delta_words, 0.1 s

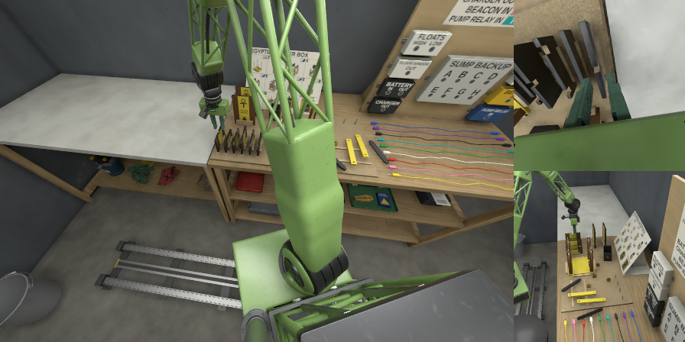R -173 524 629, 0 100 0, -99 0 13, 24. Camera 599, 0 81 59, 100 0 0

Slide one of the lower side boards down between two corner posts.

R down 19 near 1
